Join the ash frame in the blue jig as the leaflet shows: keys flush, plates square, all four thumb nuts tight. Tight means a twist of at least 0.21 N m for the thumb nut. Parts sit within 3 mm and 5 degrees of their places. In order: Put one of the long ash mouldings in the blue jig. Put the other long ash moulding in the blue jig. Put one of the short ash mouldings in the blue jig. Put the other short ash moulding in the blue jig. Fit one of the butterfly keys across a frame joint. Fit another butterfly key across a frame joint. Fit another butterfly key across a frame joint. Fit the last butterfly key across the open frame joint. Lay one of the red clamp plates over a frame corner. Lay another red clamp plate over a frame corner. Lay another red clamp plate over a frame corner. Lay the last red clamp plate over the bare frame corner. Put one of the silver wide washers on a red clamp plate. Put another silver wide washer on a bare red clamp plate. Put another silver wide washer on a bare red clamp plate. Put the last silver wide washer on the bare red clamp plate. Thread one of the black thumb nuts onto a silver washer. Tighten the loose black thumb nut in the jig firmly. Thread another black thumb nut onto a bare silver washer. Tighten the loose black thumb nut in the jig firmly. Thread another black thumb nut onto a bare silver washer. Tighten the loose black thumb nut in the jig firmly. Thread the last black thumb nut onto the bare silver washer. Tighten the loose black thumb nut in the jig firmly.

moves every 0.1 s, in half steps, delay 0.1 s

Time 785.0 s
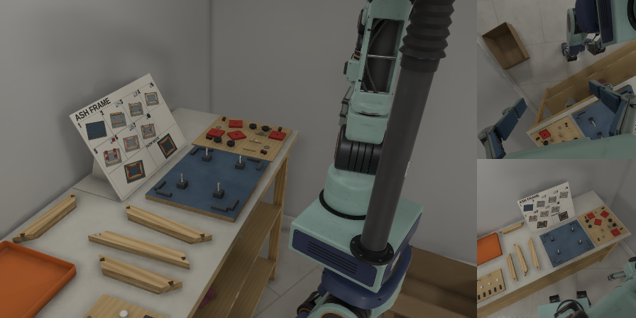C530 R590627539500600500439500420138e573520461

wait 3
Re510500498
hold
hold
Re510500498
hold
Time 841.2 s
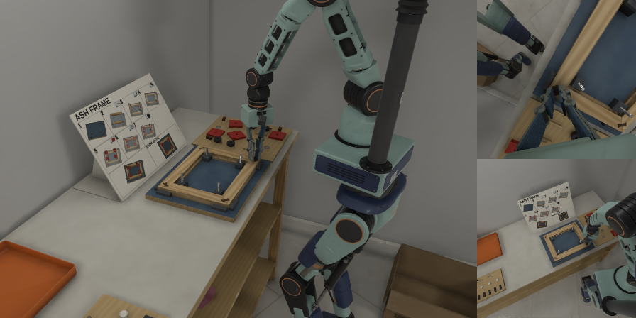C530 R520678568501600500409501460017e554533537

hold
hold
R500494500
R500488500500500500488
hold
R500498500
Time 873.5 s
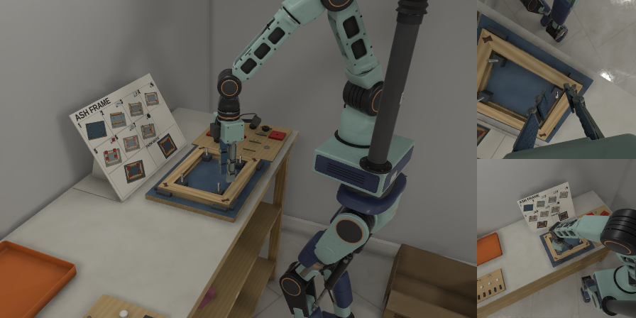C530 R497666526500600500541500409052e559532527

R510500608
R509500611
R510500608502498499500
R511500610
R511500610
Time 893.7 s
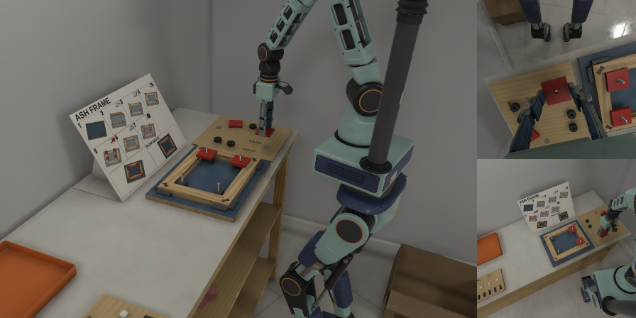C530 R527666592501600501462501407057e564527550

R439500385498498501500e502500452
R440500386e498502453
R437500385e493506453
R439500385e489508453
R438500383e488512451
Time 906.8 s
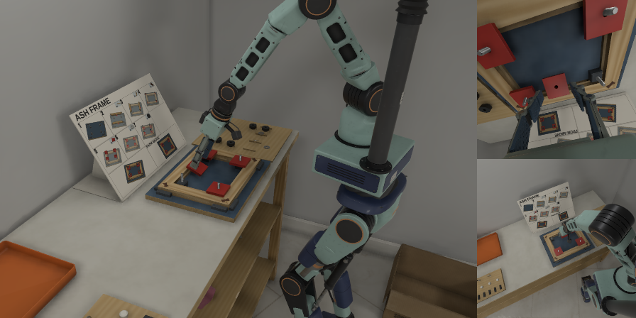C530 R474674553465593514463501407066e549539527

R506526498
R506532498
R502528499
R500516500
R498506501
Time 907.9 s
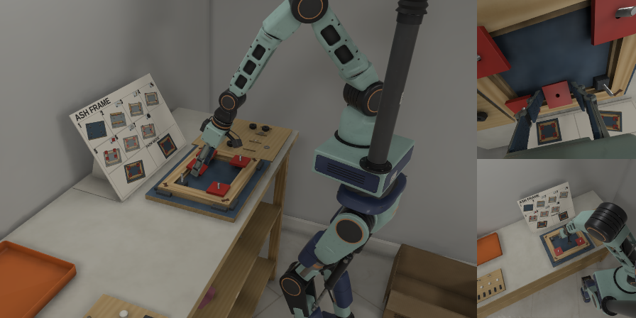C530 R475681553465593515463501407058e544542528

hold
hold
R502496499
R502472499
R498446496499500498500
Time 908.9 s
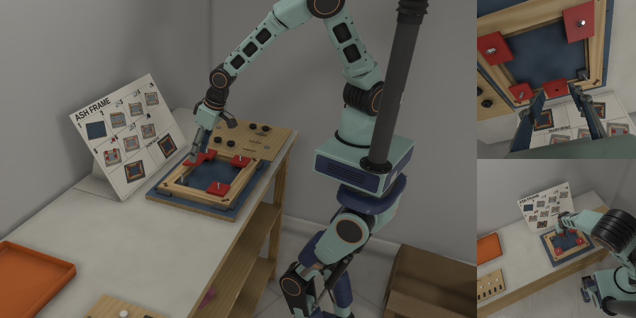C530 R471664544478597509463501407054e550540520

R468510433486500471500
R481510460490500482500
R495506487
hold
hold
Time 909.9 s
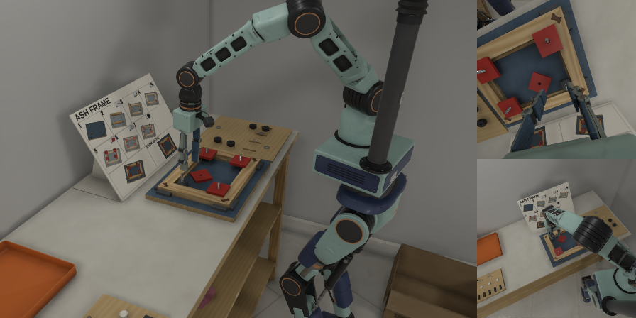C530 R469666536497600501442499419062e542547518

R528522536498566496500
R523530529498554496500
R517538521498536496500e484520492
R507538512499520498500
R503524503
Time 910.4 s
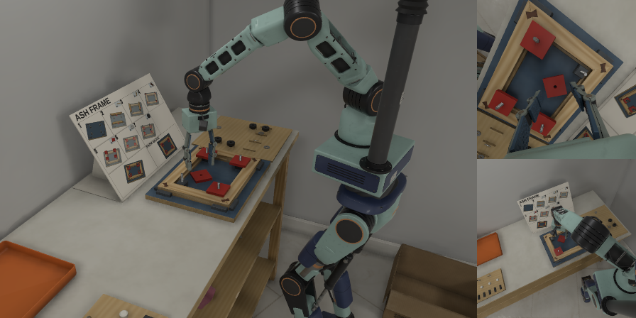C530 R475674544501600500410501457066e538551517

hold
hold
hold
R500512500
R500524500
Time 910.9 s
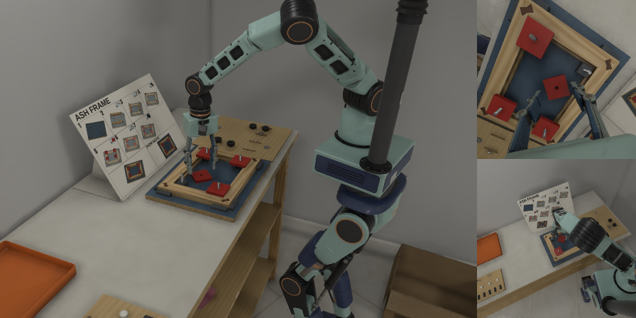C530 R475676544501600500409501458066e538552517

R500530500
R498526501
R500516500
R500506500501500502482
R500502500
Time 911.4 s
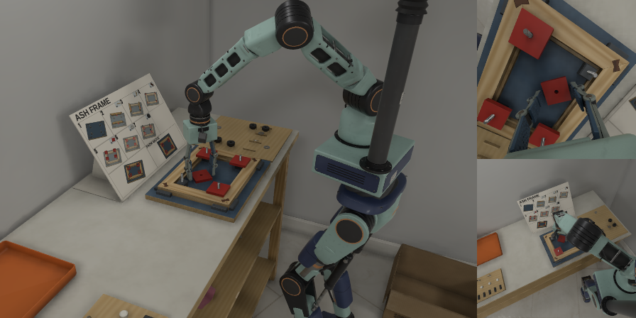C530 R475683544501600500409501458066e536555517

hold
hold
R500494500
R500468500
R497438499500496500500
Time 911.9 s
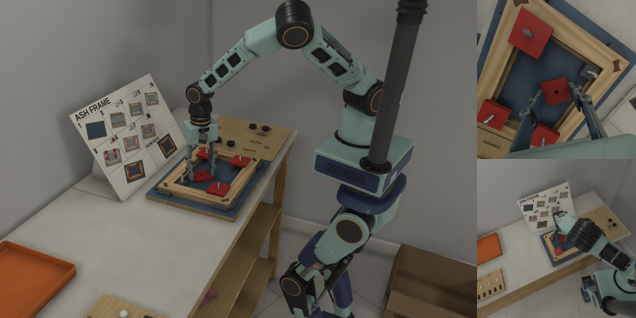C530 R475681544501600500409501458057e537553517

R482424484499472498500
R466432464499446498500
R452462453500428500500e498502501
R449490450500422500500
R454510456500430500500
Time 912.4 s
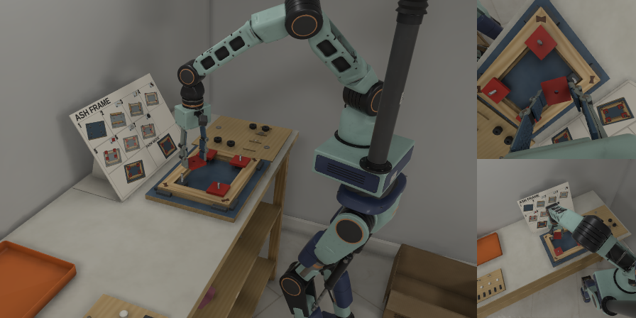C530 R467666536501600500436500423057e539551518

R465518469500448500500
R482514484498472501500
hold
hold
hold
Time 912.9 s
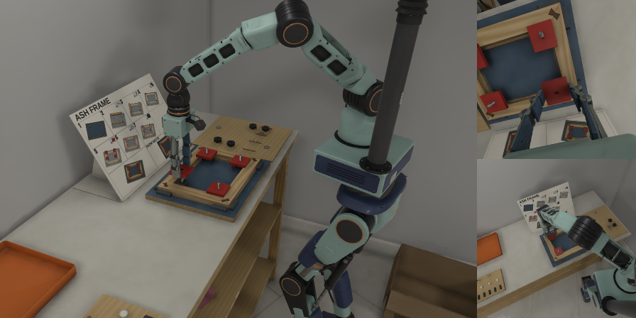C530 R461669530501600500464500407057e536554519

R501504497
R501506497501502502500
R499508498
R500506500
R500508500
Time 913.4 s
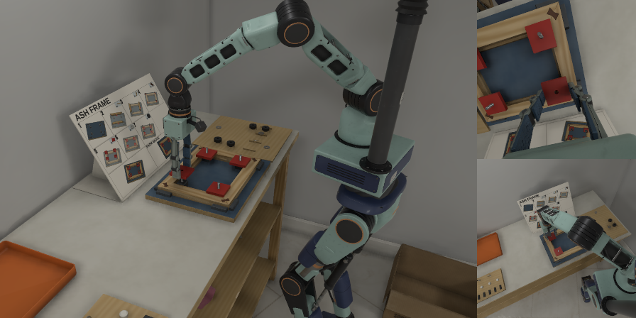C530 R461670530500600500463500407057e536554518

R500506500
R500504500
hold
hold
hold
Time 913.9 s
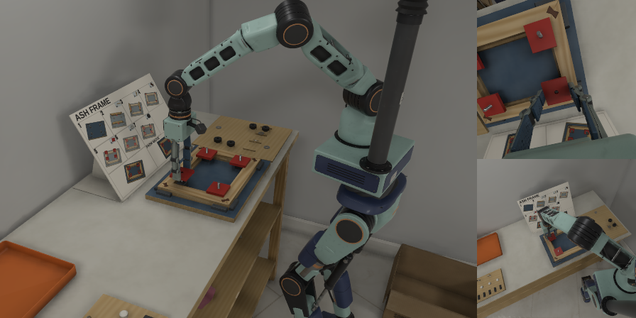C530 R461672530500600500463500407057e535554518

R498510501
R500522500
R500528500
R500524500
R500514500
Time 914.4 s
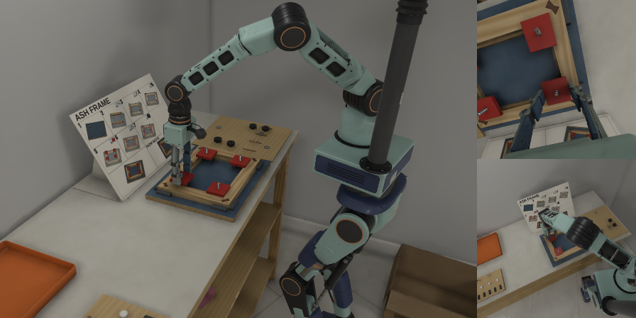C530 R461677530500600500463500407057e533557518

R499506498500500500511
hold
hold
hold
R500496500
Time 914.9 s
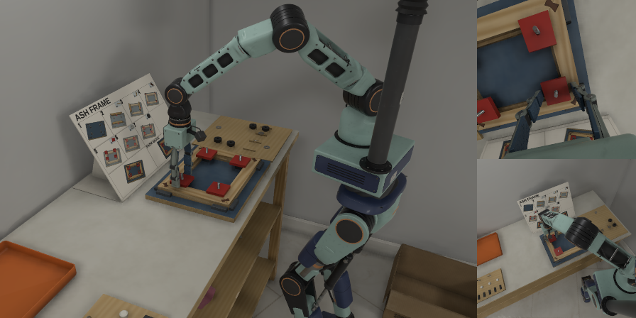C530 R461677530500600500463500407068e533557518

R500474500
R507452506499498498462
R532450530499494487500e514478512
R557462559500492478500
R569480573499490472500
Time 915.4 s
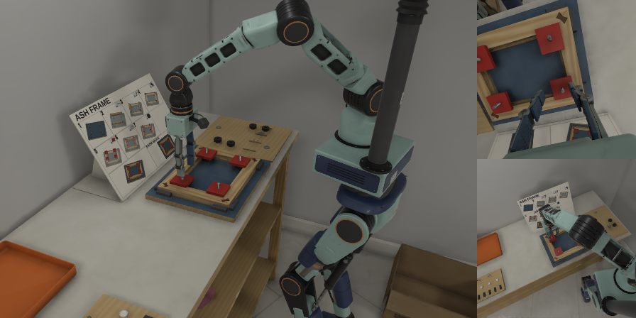C530 R467668536508600500466503406046e536552521

R577492581498488468500
R576498579498488468500
R576500579498488468500
R578500578498488468500e480516530
R576500579496490469500e479518528
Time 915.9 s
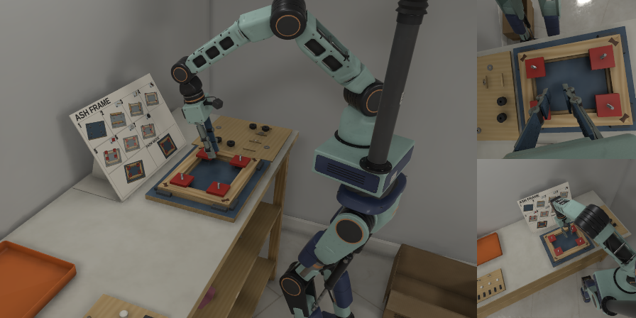C530 R488666558535594500479508403030e532553531

R577500581496490469500
R577500581496490469500
R575500577496488469500
R576500579495488467500
R576498579493490468500e475532534
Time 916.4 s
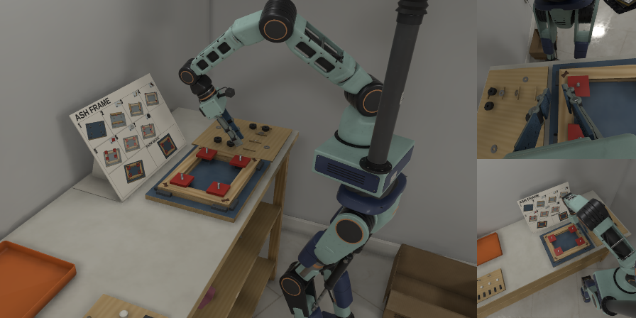C530 R509666580561580501492508401030e526558541

R575500577492492471500e475534534
R575502575492492471500
R569508571493492473500
R554516558494492476500
R539524542497494482500
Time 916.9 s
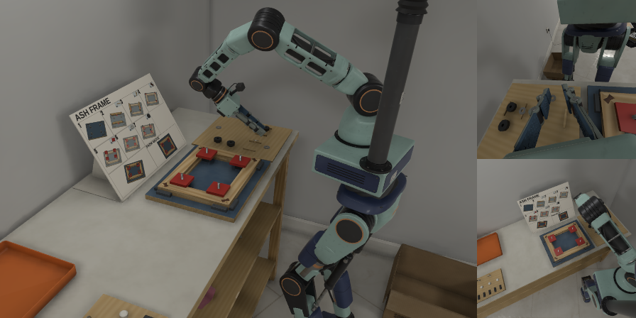C530 R527668600579561501500501400030e520568552

R524536527498496490500
R513544516500498496500
R507548506
R501546502500500500500
R500528500
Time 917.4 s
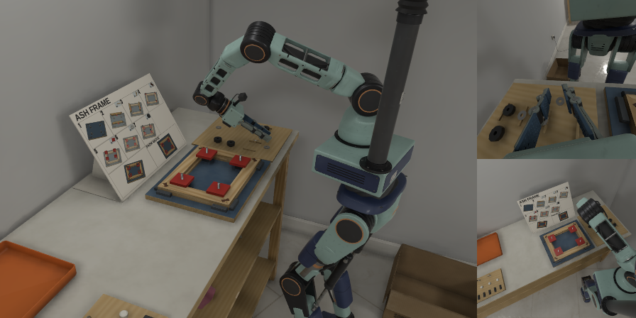C530 R531679604582557501501500400030e516578556

hold
R499500498
hold
R498502501
R501510502
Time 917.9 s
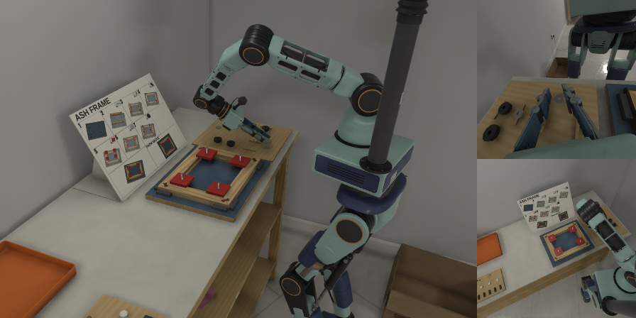C530 R531680604582557501501500400030e516579556

R501518502500498500500
R501520502e493518494
R500520500
R500514500
R500508500
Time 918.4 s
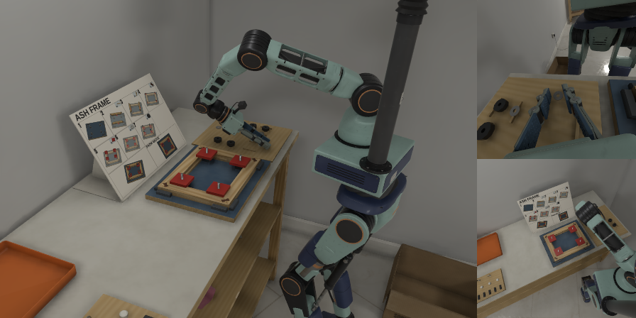C530 R531685605582557502502500400030e514583556

R500504500
R500504500
hold
R500504500500500500488
hold
R500504500501500502500
R501504502
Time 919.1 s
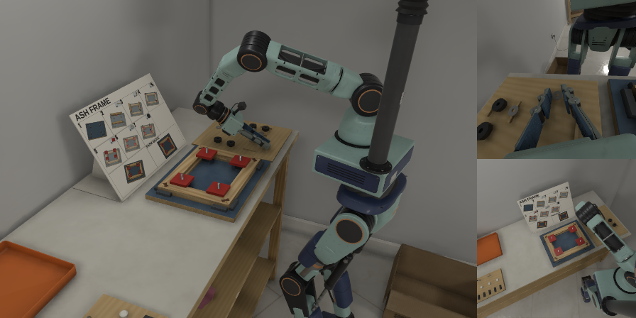C530 R531685604582556501502500400022e514583556

hold
hold
R501470502
R499436498501498502500
R490412480500490504500
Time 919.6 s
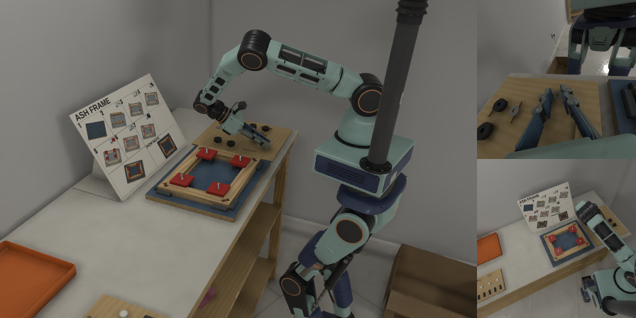C530 R531681605582557502502500400022e516577555

R479410459498478505500
R459438426498462505500
R443474400499448507500e535452390
R436494388501440502500e531474381
R439500389502440499500e529490393
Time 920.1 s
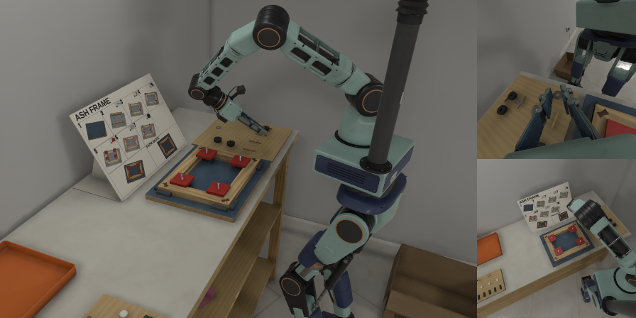C530 R521665587573563527535500406022e526560531

R445504404503448497500
R455506419504456494500
R467514442503468492500
R478520464504480494500
R489516483
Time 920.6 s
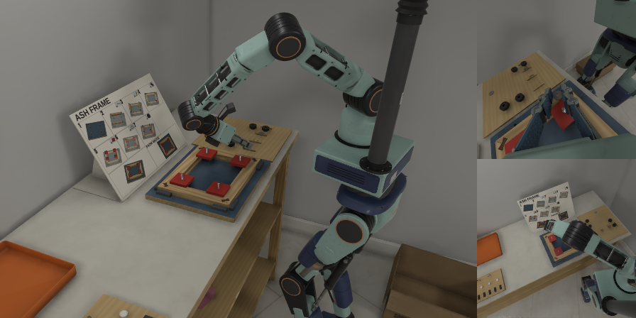C530 R509667564558558557571500429022e530564513

R496506495500498500500
R500500500
hold
hold
R497502499495500504500
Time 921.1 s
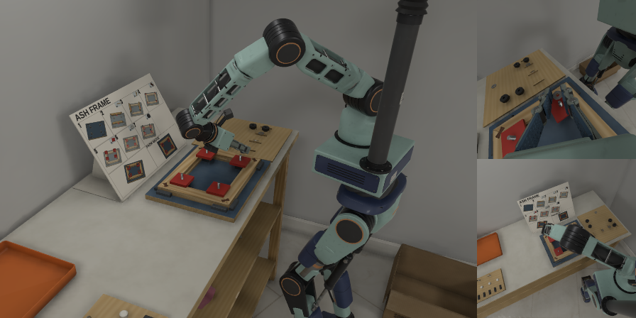C530 R509669563557558559572500431022e530565513

R496502495489500511500
R493500494485500515500
R492500492485500515500
R493504494488500512500
R496506495490500508500
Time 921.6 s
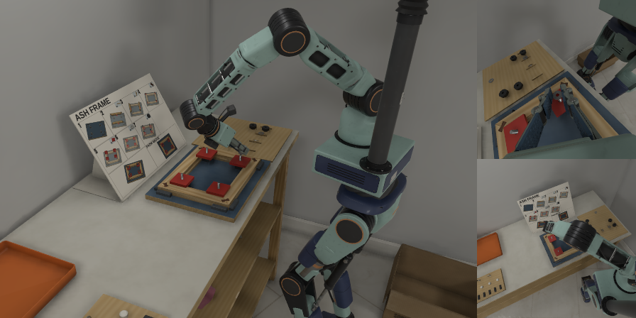C530 R507669561550569552572500431022e534557517

hold
hold
R500502500
R498504501
R498506501
